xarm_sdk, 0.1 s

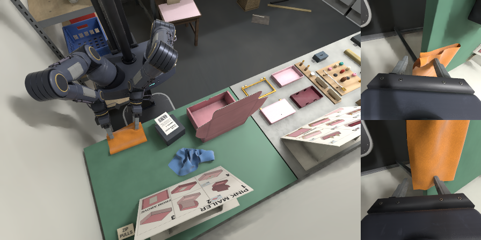R 322 -255 822, 52 -9 -85, 85 1 52, 68. L 327 -114 822, 48 -38 -79, 86 1 52, 68. Base. Camera 855 -50 1754, -42 17 -89, 42 91 -3
right.set_servo_cartesian([322.1, -255.4, 821.6, 148.4, 4.5, 87.8])
right.set_gripper_position(523)
left.set_servo_cartesian([326.5, -114.1, 821.9, 146.6, 19.5, 78.2])
left.set_gripper_position(526)
base.move(0.0, 0.0, 0.0)

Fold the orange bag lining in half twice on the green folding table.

right.set_servo_cartesian([338.3, -254.6, 823.0, 144.5, 4.5, 87.4])
left.set_servo_cartesian([341.2, -114.3, 824.0, 142.6, 18.6, 76.7])
